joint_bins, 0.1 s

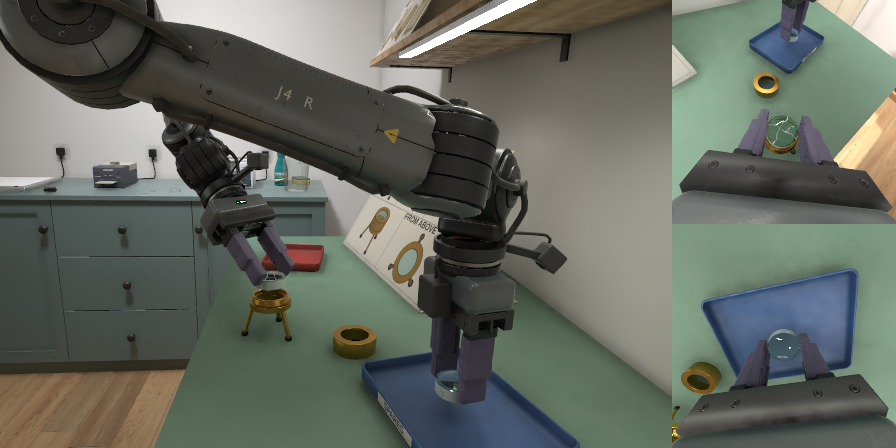R joints 19 15 4 56 -44 -72 -144, 500 -354 46, 0 0 -100, -4 -100 0, 43. L joints 37 23 -102 90 6 -24 -132, 355 -101 97, 37 -67 -64, -88 -48 0, 43. Torso joints 678. Base. Camera 218 -729 317, 34 91 -23, 94 -34 2

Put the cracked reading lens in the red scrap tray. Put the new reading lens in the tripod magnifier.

121 120 136 145 118 115 135 98 130 135 128 131 126 132 129 98 128 128 128 128
